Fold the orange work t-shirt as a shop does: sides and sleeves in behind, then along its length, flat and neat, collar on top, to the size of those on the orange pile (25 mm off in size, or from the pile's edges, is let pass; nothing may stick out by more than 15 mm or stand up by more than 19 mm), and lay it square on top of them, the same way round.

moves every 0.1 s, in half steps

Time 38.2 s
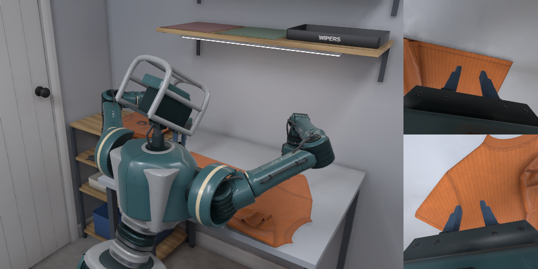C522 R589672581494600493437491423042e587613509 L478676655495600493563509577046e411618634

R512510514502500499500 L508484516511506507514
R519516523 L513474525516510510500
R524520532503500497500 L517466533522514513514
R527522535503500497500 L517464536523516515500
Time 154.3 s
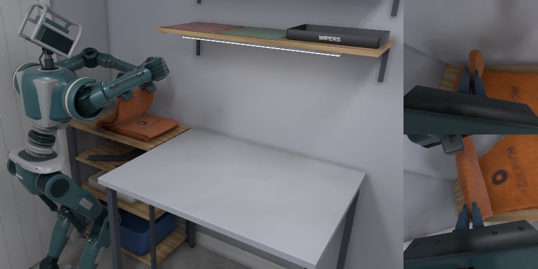C522 R402646737486563576567563460008e457585642 L428646779492559580566563459007e360596749

R477500516500492500500 L465500524500492500500 B500501480
R476500518500492500500 L464500525500492500500 B500501479
R477500519500492500500 L462500526500490500500e478486521 B500500478
R477500519500490500500 L461500528500490500500 B500500477
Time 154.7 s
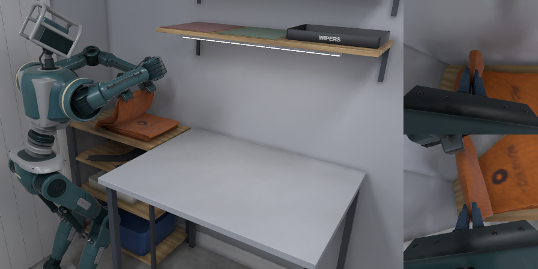C522 R402646737486564576567563460008e454585641 L427646779492560580566563459007e361594752

R476498518500490500500 L461498528500490500500 B501500477
R474500522500490500500 L460500531500490500500 B501501476
R472500523500490500500 L460500531500490500500 B500501476
R473500520500490500500 L459500529500490500500 B500501476
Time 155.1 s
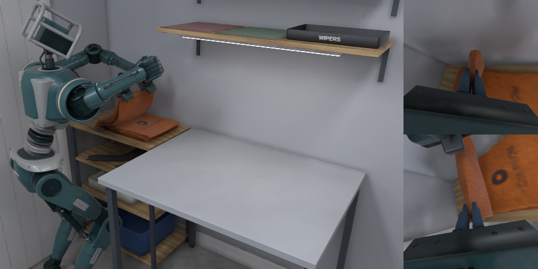C522 R402646738486564576567563460008e451583639 L427646779493560580567563459007e363593757

R474498519501490502500e489490525 L458498528500490500500 B500500476
R475500521501490502500 L459500529500490500500 B500500475
R475500521500492500500 L462500529501490502500e477490519 B500500475
R473498520500492500500 L461498528501490502500e477488519 B501501476
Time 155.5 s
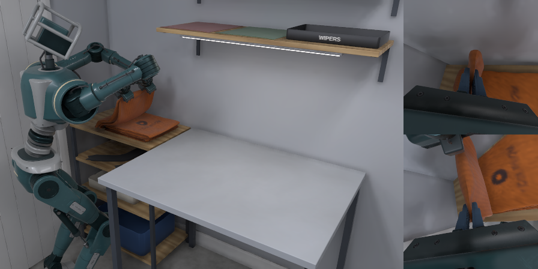C522 R402646737486563576566563460008e447582637 L428646779493559580566563460007e365591760

R475498521500490500500 L461500528498490501500e475492523 B501501477
R475500521500490500500 L462500529498490501500e475494523 B500500478
R477500519500492500500 L464500525500492500500 B500500478
R477500516500492500500 L465498524500492500500 B500500479
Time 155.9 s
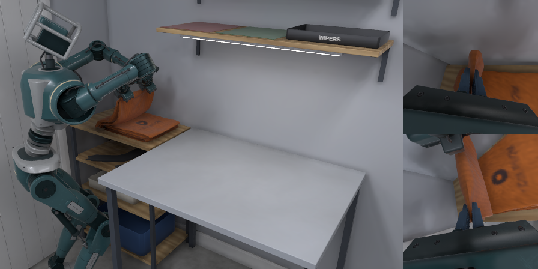C522 R402646737486564576566563460008e443580635 L428646779493560580566563459007e367590763

R479500518500492500500 L467500525500492500500 B500501479
R480500517500492500500 L468500524500492500500 B500501481
R480498514500492500500 L471500522500492500500 B501500482
R483498514500494500500 L473500520500492500500 B501500483
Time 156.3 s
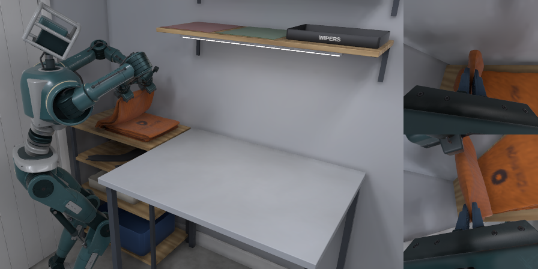C522 R402646737486564576566563459008e440579634 L428646779493560580566563459007e368589766

R485500513500494500500 L476500518500494500500 B500500485
R485500513500494500500 L477498516500494500500 B500500486
R485500510 L479498515 B500500488
R489500509500496500500 L482500513500496500500e488492507 B500501489
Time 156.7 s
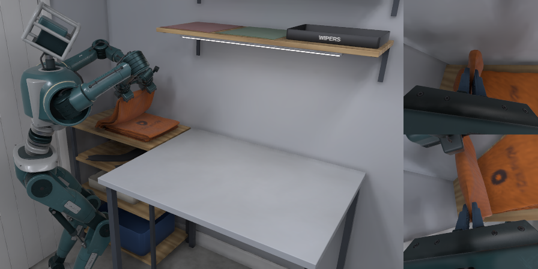C522 R403646737487564576566563459008e438578633 L428646779493560580566563459007e370589768

R491500508 L486502512500496500500 B500501491
R492498506500496500500 L489500509 B500500493
R495500504 L492500506500498500500 B500500495
R497500503 L494500502 B500500496
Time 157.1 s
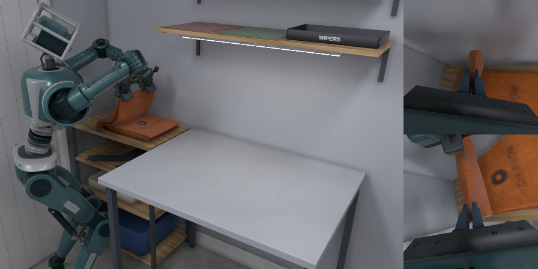C522 R403646737486564576566563459008e436577633 L428646779493560580566563459007e370588768

L496500501
hold
hold
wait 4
R503504497 L503504497
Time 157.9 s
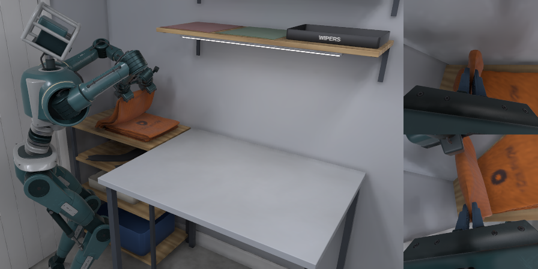C522 R403646737486564576566563459008e436577633 L428646778493560580566563459007e370588769

R509510495 L509510495
R514516491 L514516491
R518520490 L518520490
R519522489 L519522489499500498500
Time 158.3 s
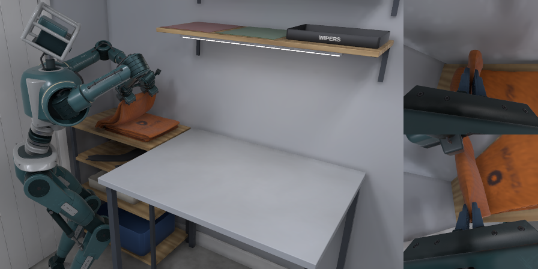C522 R406650735486564576566563459008e438580631 L431650777493560580566563459007e373590767

R519522489499500498500 L519522489
R518522487 L518522487
R518522487 L519520489
R518522487 L519520489
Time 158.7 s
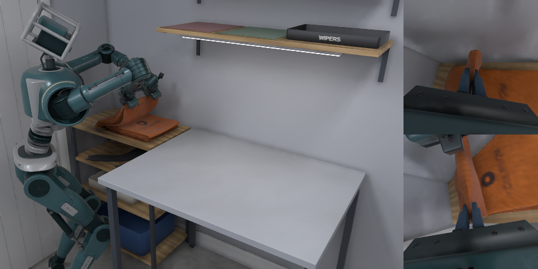C522 R410655733487564575567562459008e440584629 L435655774493560579567562459007e377594764

R519522489 L519522489
R519522489499498498500 L518522487500500497500
R518522487 L518522487
R518520487 L519520489
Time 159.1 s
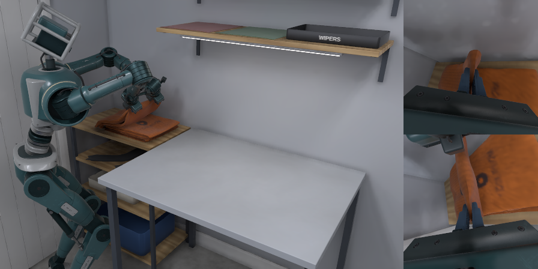C522 R414659730487565575567561459008e442586627 L439659772493560580567562459007e381598761

R518522487 L519522489
R519522489 L519522489499500498500
R519522489 L519522489
R518522487499500498500 L518520487
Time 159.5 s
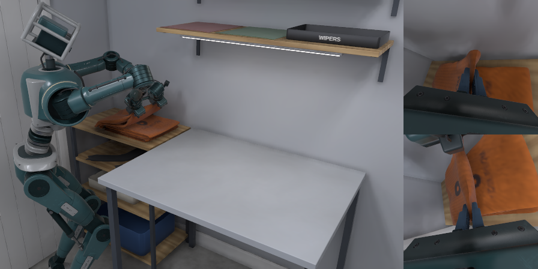C522 R418664728487565575568561459008e443590624 L443664769494561579568561459007e385602757

R518520487 L518522487e518516477
R519520489 L519520489e515512477
R519522489 L519520489499500498500
R519522489500500497500 L518522487
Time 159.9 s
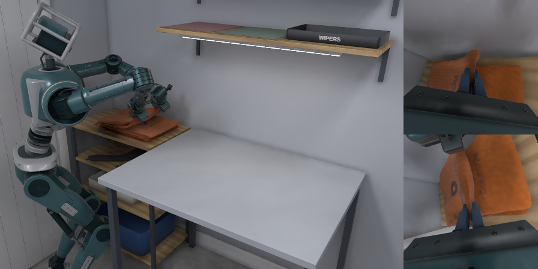C522 R422669725487565575568561459008e444592623 L447669767494561579568561459007e388605753

R518522487 L521522488
R520520486 L521520488
R521520488 L521520488
R519522489499500498500 L519522489500502497500
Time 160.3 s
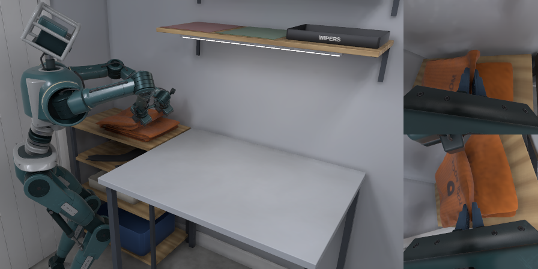C522 R426673723487565575569560459008e445595620 L452673764494561579568560459007e391611748

R518522487 L520520486
R520520486499502498500 L520520486499500498500
R521518488 L521520488497500497500
R516516492499500498500 L516516492
